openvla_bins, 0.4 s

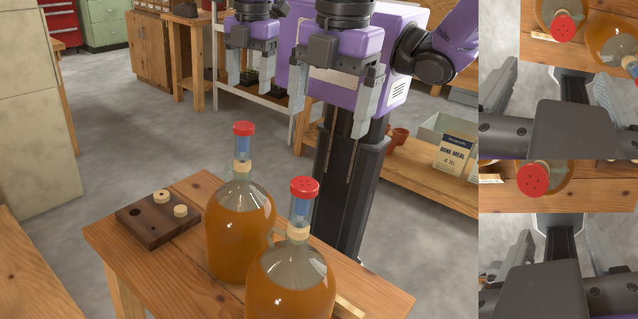R 19 -153 729, -3 86 52, -82 -31 47, 63. L 123 -62 511, -2 85 52, -71 -38 59, 94. Base. Camera 692, 2 -85 -52

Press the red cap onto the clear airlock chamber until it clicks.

128 126 131 128 128 128 170 128 128 128 128 128 128 255 128 128 128
